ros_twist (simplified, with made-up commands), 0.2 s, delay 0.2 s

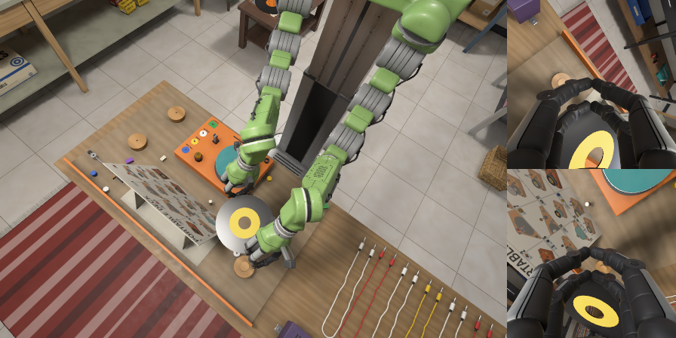R 681 34 311, 23 -6 -97, -79 57 -22, 0, tips 19 -8 146, 18 5 146, -18 6 146, -18 -7 146. L 806 213 319, 52 -7 -85, 66 -61 45, 0, tips 18 7 146, 18 -6 146, -18 -8 147, -18 5 146. Base. Camera 934 210 1114, -39 -20 -90, -61 78 10

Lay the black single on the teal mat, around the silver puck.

right_twist: {linear: {x: -0.113, y: -0.109, z: 0.000}, angular: {x: -0.01, y: 0.00, z: 0.05}}
right_gripper: {position: 0.000}
right_thumb: {thumb_x: 0.000, thumb_y: 0.000, thumb_z: 0.000}
right_index: {index_x: 0.000, index_y: 0.000, index_z: 0.000}
right_middle: {middle_x: 0.000, middle_y: 0.000, middle_z: 0.000}
right_ring: {ring_x: 0.000, ring_y: 0.000, ring_z: 0.000}
left_twist: {linear: {x: -0.116, y: -0.099, z: 0.002}, angular: {x: 0.00, y: 0.00, z: 0.00}}
left_gripper: {position: 0.001}
left_thumb: {thumb_x: 0.000, thumb_y: 0.000, thumb_z: 0.000}
left_index: {index_x: 0.000, index_y: 0.000, index_z: 0.000}
left_middle: {middle_x: 0.000, middle_y: 0.000, middle_z: 0.000}
left_ring: {ring_x: 0.000, ring_y: 0.000, ring_z: 0.000}
cmd_vel: {linear: {x: 0.000, y: 0.000}, angular: {z: 0.00}}
